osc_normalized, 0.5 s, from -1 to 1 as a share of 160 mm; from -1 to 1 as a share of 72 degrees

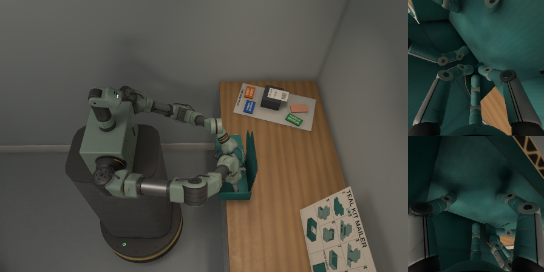R 587 -51 875, 22 17 -96, -15 98 14, 81, tips 0 -48 147, 42 25 146, -42 24 147. L 614 37 902, 55 -47 -69, -73 13 -67, 12, tips 0 14 147, 12 -7 147, -12 -8 147. Base. Camera 438 -803 2356, -1 57 -82, 100 1 0

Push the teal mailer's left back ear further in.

[-0.001, 0.005, 0.001, 0.000, 0.000, 0.000, -0.20, 0.000, 0.000, 0.000, 0.000, 0.000, 0.000, 0.000, 0.000, 0.000, -0.039, 0.427, -0.025, -0.011, -0.154, -0.476, 0.82, 0.000, 0.000, 0.000, 0.000, 0.000, 0.000, -0.003, 0.008, 0.000, 0.000, 0.000, 0.000]
